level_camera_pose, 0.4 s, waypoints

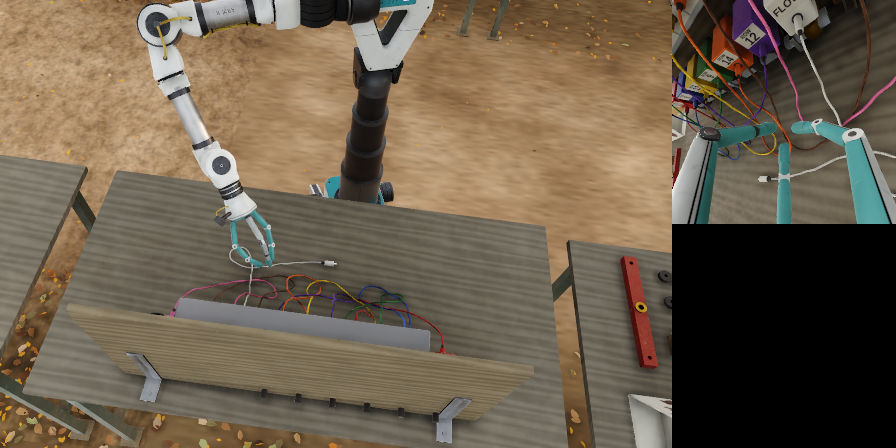R -119 1300 682, 42 71 -57, -42 70 58, 24, tips 0 -19 200, 16 9 200, -16 10 200. Base. Camera 1426, 5 85 53, 100 -5 0
R470825421542571443458570558024t500500500i500500500m500500500 B500500500

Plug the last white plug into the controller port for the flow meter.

R481827434565571471435571529024i501501500m499500500
